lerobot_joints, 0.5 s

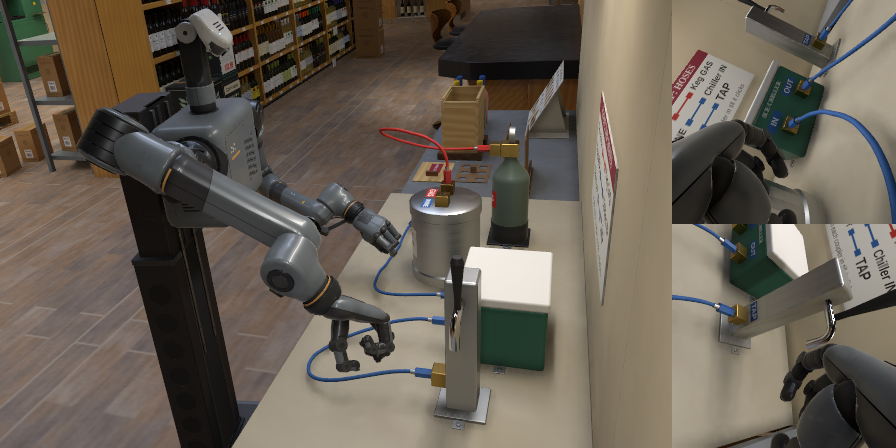R joints 12 126 -39 109 135 -20 -59, 481 -559 234, 19 -36 -91, 80 60 -7, 18, tips 17 23 107, 26 70 109, 6 44 75, -13 40 66. L joints -13 38 -39 127 -13 -32 7, 463 97 89, 58 3 -82, -55 75 -37, 17, tips 17 -23 107, 26 -70 109, 6 -44 75, -13 -40 66. Torso joints 682. Base. Camera 608 -1355 872, -18 89 -42, 98 15 -9
{"right_j1.pos": 11.7, "right_j2.pos": 125.6, "right_j3.pos": -38.7, "right_j4.pos": 109.2, "right_j5.pos": 134.6, "right_j6.pos": -20.3, "right_j7.pos": -59.2, "right_grip.pos": 18, "right_thumb_x.pos": 17.4, "right_thumb_y.pos": 22.9, "right_thumb_z.pos": 107.4, "right_index_x.pos": 26.1, "right_index_y.pos": 70.3, "right_index_z.pos": 108.7, "right_middle_x.pos": 5.6, "right_middle_y.pos": 43.9, "right_middle_z.pos": 74.7, "right_ring_x.pos": -13.1, "right_ring_y.pos": 40.5, "right_ring_z.pos": 66.2, "left_j1.pos": -13.0, "left_j2.pos": 38.0, "left_j3.pos": -39.5, "left_j4.pos": 126.7, "left_j5.pos": -12.8, "left_j6.pos": -31.7, "left_j7.pos": 6.6, "left_grip.pos": 18, "left_thumb_x.pos": 17.2, "left_thumb_y.pos": -22.9, "left_thumb_z.pos": 107.2, "left_index_x.pos": 26.0, "left_index_y.pos": -69.7, "left_index_z.pos": 109.2, "left_middle_x.pos": 5.6, "left_middle_y.pos": -43.6, "left_middle_z.pos": 74.6, "left_ring_x.pos": -13.1, "left_ring_y.pos": -40.1, "left_ring_z.pos": 66.4, "t1.pos": 681.9, "forward.pos": 0.0, "left.pos": 0.0, "turn_left.pos": 0.0}

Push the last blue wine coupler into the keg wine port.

{"right_j1.pos": 11.5, "right_j2.pos": 125.6, "right_j3.pos": -38.5, "right_j4.pos": 109.3, "right_j5.pos": 134.4, "right_j6.pos": -20.3, "right_j7.pos": -59.0, "right_grip.pos": 18, "right_thumb_x.pos": 16.6, "right_thumb_y.pos": 22.7, "right_thumb_z.pos": 108.1, "right_index_x.pos": 26.3, "right_index_y.pos": 71.2, "right_index_z.pos": 109.5, "right_middle_x.pos": 5.6, "right_middle_y.pos": 43.8, "right_middle_z.pos": 74.1, "right_ring_x.pos": -13.3, "right_ring_y.pos": 40.5, "right_ring_z.pos": 65.8, "left_j1.pos": -28.5, "left_j2.pos": 33.8, "left_j3.pos": -23.0, "left_j4.pos": 127.8, "left_j5.pos": -16.2, "left_j6.pos": -28.2, "left_j7.pos": 13.9, "left_grip.pos": 18, "left_thumb_x.pos": 17.3, "left_thumb_y.pos": -22.3, "left_thumb_z.pos": 107.0, "left_index_x.pos": 26.1, "left_index_y.pos": -69.6, "left_index_z.pos": 109.2, "left_middle_x.pos": 5.6, "left_middle_y.pos": -43.9, "left_middle_z.pos": 74.2, "left_ring_x.pos": -13.4, "left_ring_y.pos": -40.8, "left_ring_z.pos": 65.8, "t1.pos": 681.9, "forward.pos": 0.1, "left.pos": 0.0, "turn_left.pos": 0.0}
